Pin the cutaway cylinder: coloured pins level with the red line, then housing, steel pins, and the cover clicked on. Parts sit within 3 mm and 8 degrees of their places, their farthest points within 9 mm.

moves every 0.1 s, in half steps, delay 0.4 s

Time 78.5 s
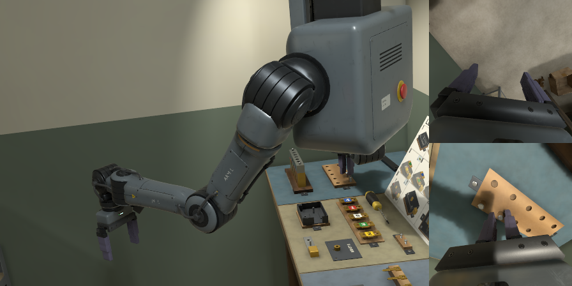C517 R603688718500600501427500569021e600634631 L415674584500600500442500419094e486623528

R500494500
R500484502
R492472503
R478460504
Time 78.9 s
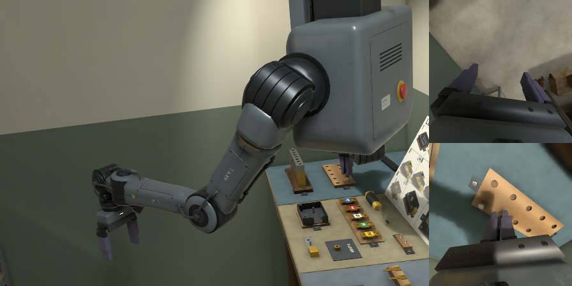C517 R603688718500600501427500569010e600634631 L415674584500600500442500419094e486623528

R458454506
R438452508
R427448511
R423448511
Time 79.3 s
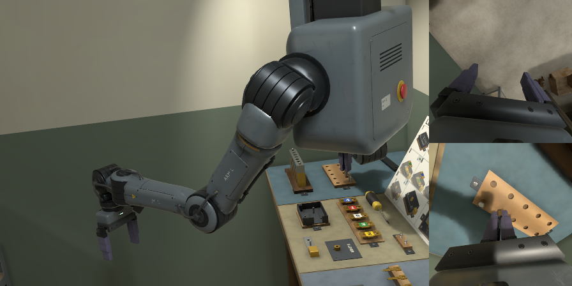C517 R601684718500600501427500569010e602633632 L415674584500600500442500419094e486623528

R425450511
R425450511
R423458509e481478536
R416470506
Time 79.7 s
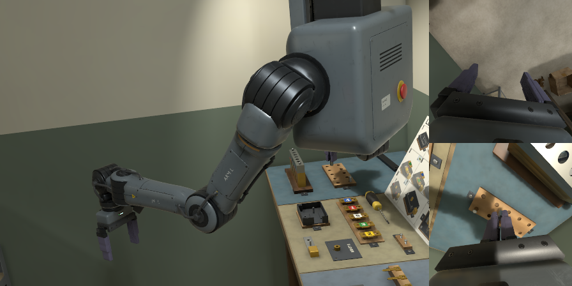C517 R587673720501600501427500569010e604631636 L415674584500600500442500419094e486623528

R422488501
R438502500
R460508500
R484504500
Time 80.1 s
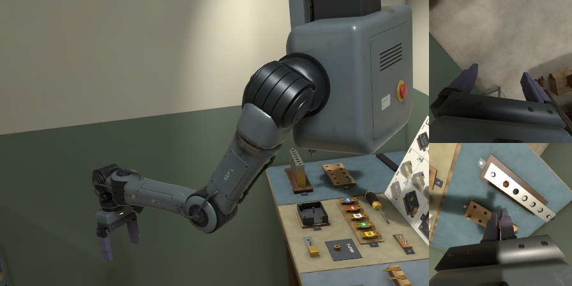C517 R570663722501600501427500569010e600627643 L415674584500600500442500419094e486623528

hold
hold
hold
R500506498502500498500
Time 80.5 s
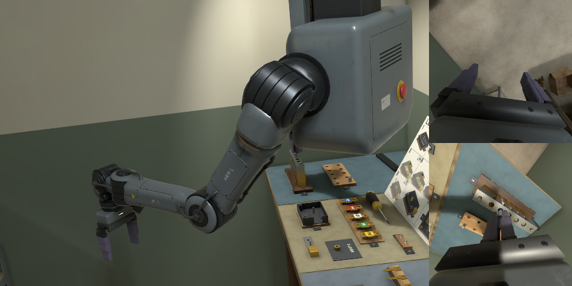C517 R558663721500600500427500569010e593625646 L415674584500600500442500419094e486623528

R500510496502500496500
R500512498
R500510500
R498512500
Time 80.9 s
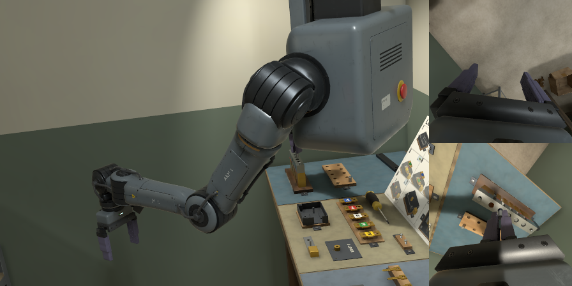C517 R558663721501600501427500569010e593625645 L415674584500600500442500419094e486623528

R500514500
R500514500
R500514500
R500512500
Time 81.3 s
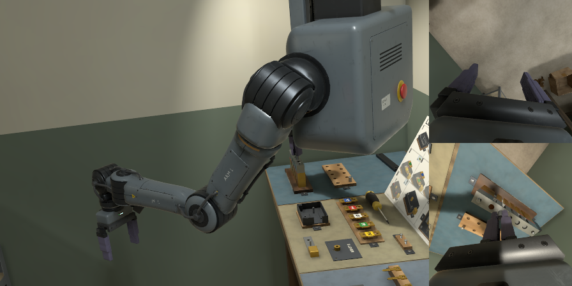C517 R558665721502600501427500569010e593626645 L415674584500600500442500419094e486623528

R500508500
hold
hold
hold
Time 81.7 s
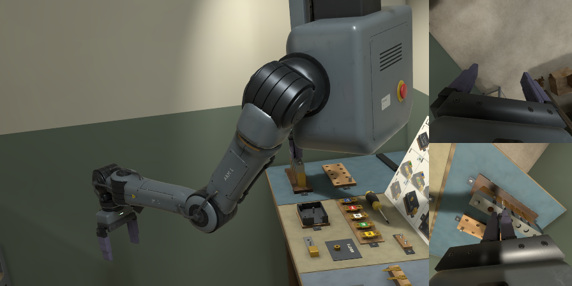C517 R558669721502600501427501569010e591626644 L415674584500600500442500419094e486623528

R500500500500500500511
hold
hold
hold
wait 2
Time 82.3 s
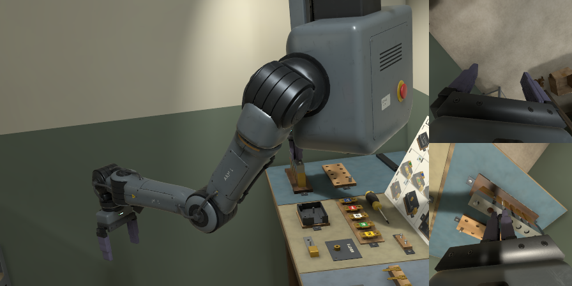C517 R558669721502600501427500569010e591626643 L415674584500600500442500419094e486623528

R500496500
R500488500
R512484497502500498500
R531486491504500498500
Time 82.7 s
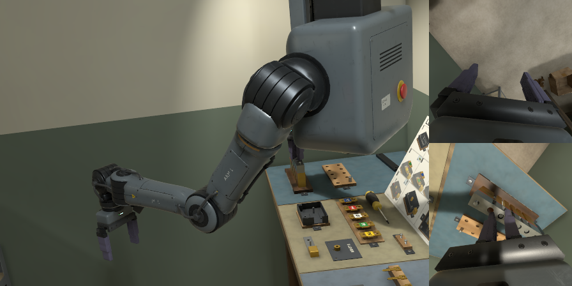C517 R558669721502600501427500569021e591626643 L415674584500600500442500419094e486623528

R555496483504500496500
R576512475506500495500
R586520472508500495500
R590524470505500493500
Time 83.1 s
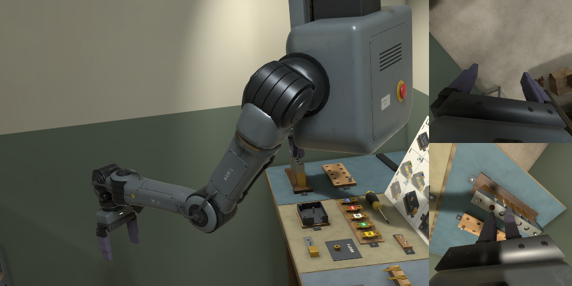C517 R560667721503600503427500569021e593626644 L415674584500600500442500419094e486623528

R590524471505500493500
R588524474507500493500
R586524472507500493500
R584526474507502491500
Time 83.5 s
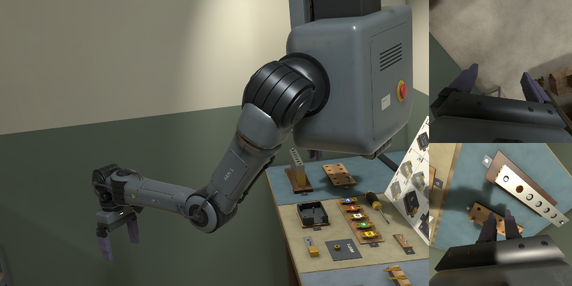C517 R577669715506600507427500569021e605631637 L415674584500600500442500419094e486623528

R564532480505502493500
R533538489504500496500
R510534495
hold
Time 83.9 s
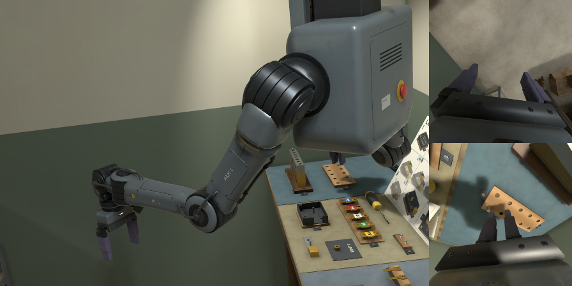C517 R597675709511599513427499569021e616634625 L415674584500600500442500419094e486623528

hold
R502500502
hold
R500508500
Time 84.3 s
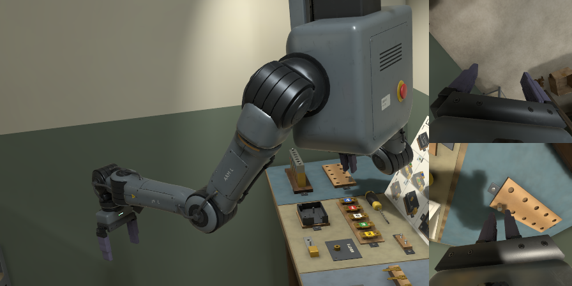C517 R604682707513598515428500569021e615637617 L415674584500600500442500419094e486623528

R500520500
R500528500498498500500
R500528500
R500520502
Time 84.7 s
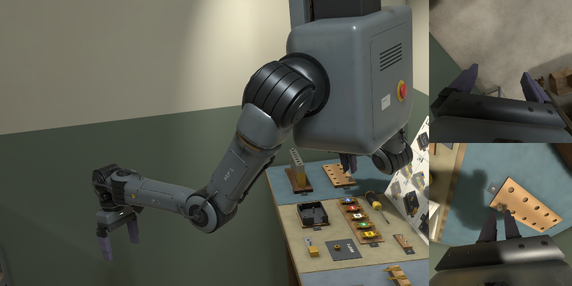C517 R604682707514598515428500569021e615637617 L415674584500600500442500419094e486623528

R500508500
hold
hold
R500500500500500500479
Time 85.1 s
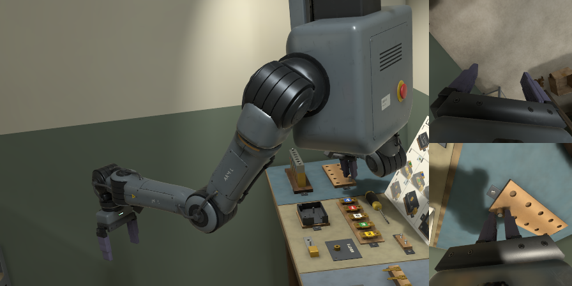C517 R604688707513598514427500568021e610638616 L415674584500600500442500419094e486623528

hold
hold
hold
hold
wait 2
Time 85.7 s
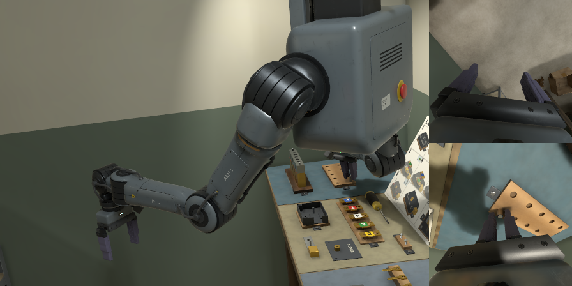C517 R604688707514598514427500568021e609638616 L415674584500600500442500419094e486623528

hold
R500494500
R500484502
R492472505
R478462506500496500500
R459454512500492500500
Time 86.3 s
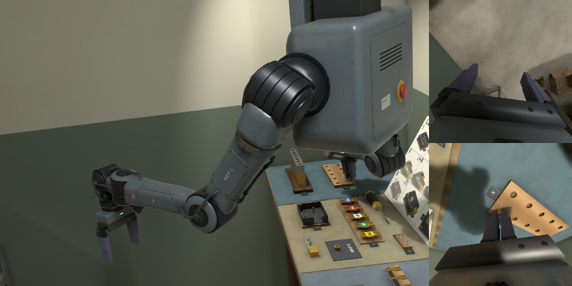C517 R604688707514598514427500568010e609638616 L415674584500600500442500419094e486623528

R437450518500488500500
R426448523500486500500
R424450523500488502500
R424450521500488502500e489480553
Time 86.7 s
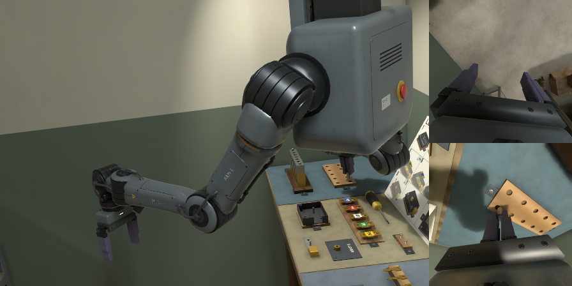C517 R601681708514598515426500567010e615636620 L415674584500600500442500419094e486623528

R424450521500484500500
R421456519500486500500
R415470512500488502500
R420488505500490502500
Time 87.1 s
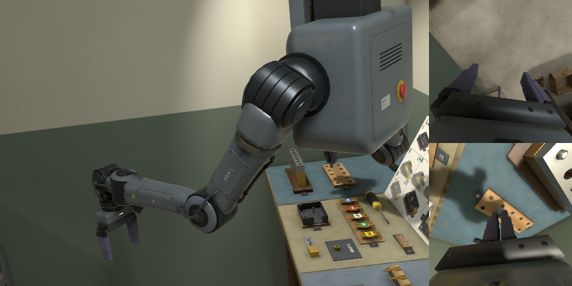C517 R586671712512598516420500560010e615633628 L415674584500600500442500419094e486623528

R436504502500492500500
R460508500500494500500
R484504500
hold
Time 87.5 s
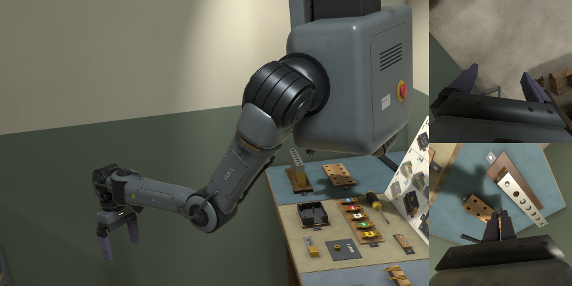C517 R566662716510598517414500551010e607629640 L415674584500600500442500419094e486623528

hold
hold
R500504500498500500500
R502510498
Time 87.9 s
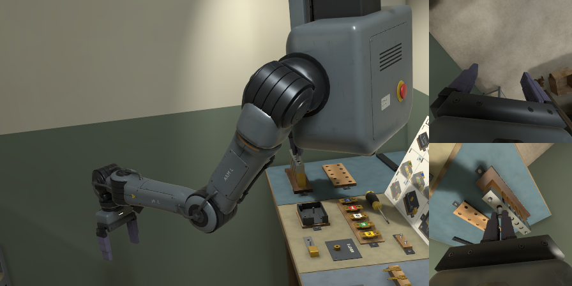C517 R559663716510598518412500548010e603629640 L415674584500600500442500419094e486623528

R500512498
R500512498
R500516500
R500522500
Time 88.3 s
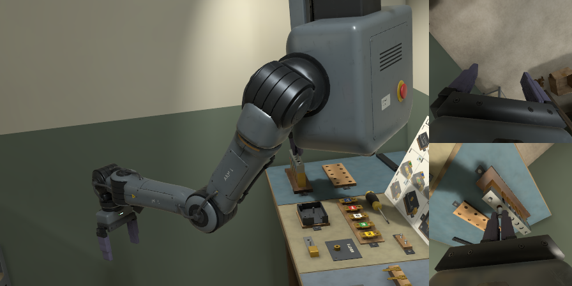C517 R559663716510598517412500548010e603629640 L415674584500600500442500419094e486623528

R500518500
R500508502
hold
R500500500
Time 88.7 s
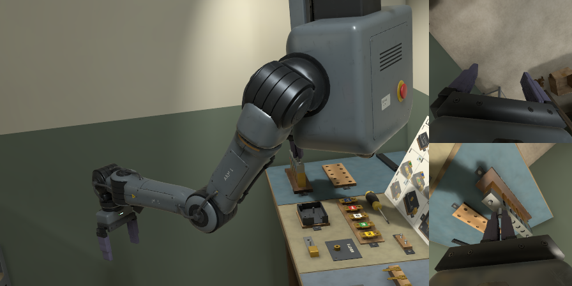C517 R559666716509598517412500548010e602630638 L415674584500600500442500419094e486623528

hold
hold
R500500500500500498530
hold
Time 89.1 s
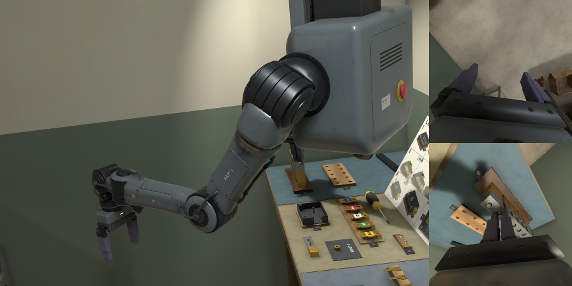C517 R559669716509598517412500548010e601630637 L415674584500600500442500419094e486623528

hold
hold
hold
hold
R500496500
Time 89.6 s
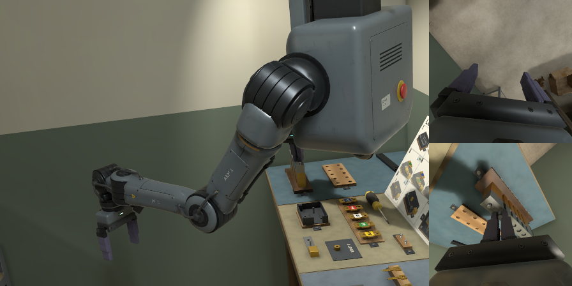C517 R559669716510598517412501548010e601630638 L415674584500600500442500419094e486623528

R500488500
R510484503500496500500
R531484511502492500500
R554494519502490500500
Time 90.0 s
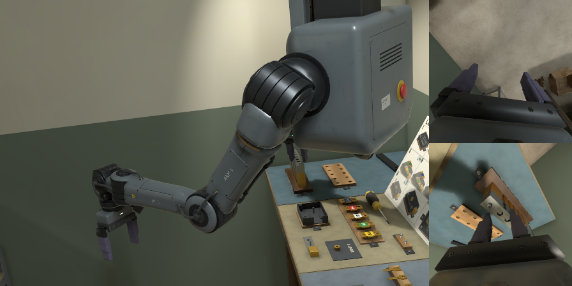C517 R559669716510598517412501548040e601630638 L415674584500600500442500419094e486623528

R575508525502486500500
R589518530502484500500
R591520532504484500500
R591520532504484500500
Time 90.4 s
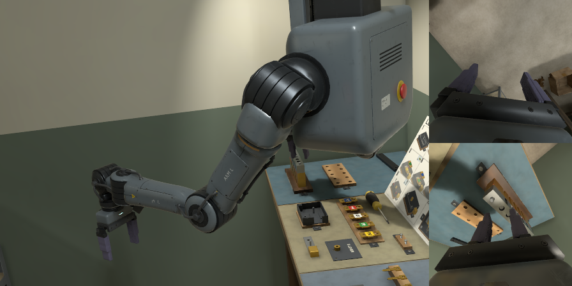C517 R562666717510598518411501545040e603630638 L415674584500600500442500419094e486623528

R591520532504484498500
R591520532504484498500
R591520532504484498500
R591520532504484500500
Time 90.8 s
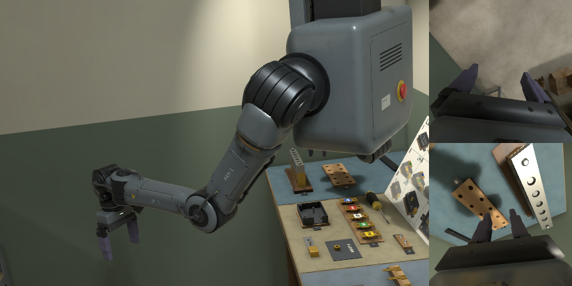C517 R580669724507598520406500535040e604633633 L415674584500600500442500419094e486623528

R591518532504484500500
R591518532504484498500
R591518532504484498500
R592518534504484498500
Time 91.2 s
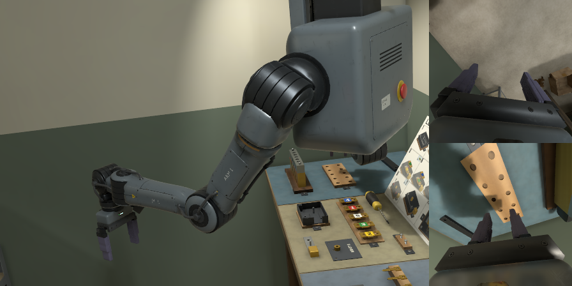C517 R601673731505597523403500523040e601633631 L415674584500600500442500419094e486623528

R589518532504484500500
R591518532502484500500
R591518532502484498500
R579520529504486498500
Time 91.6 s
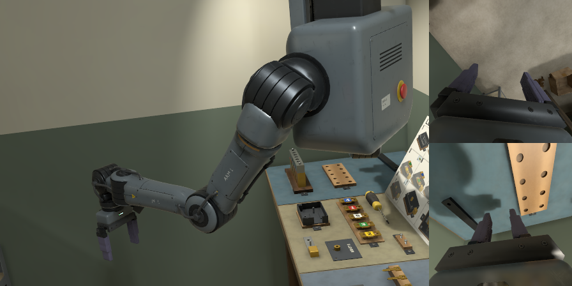C517 R621678738502596526400500510040e600631637 L415674584500600500442500419094e486623528

R558524519504488500500
R531518509502492500500
R513508505
hold
